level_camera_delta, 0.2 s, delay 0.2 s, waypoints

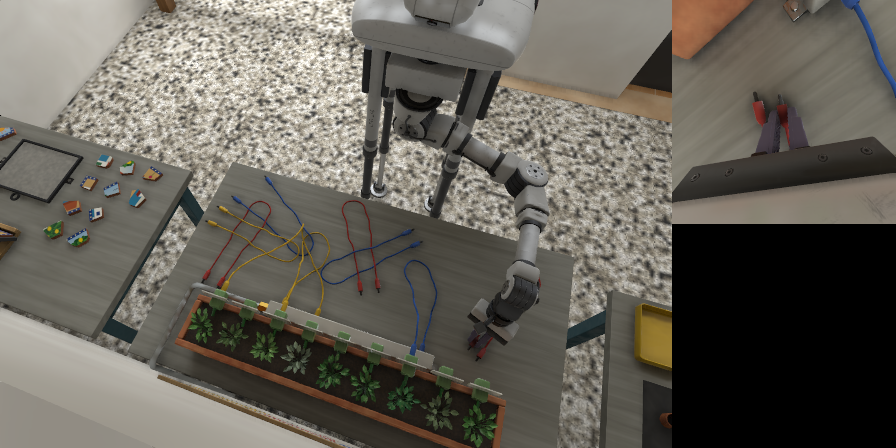R 346 1153 236, -25 92 -29, -74 1 67, 12. Base. Camera 1169, -3 89 46, 100 3 0

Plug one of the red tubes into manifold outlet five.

R490480500500500500488 B500500500
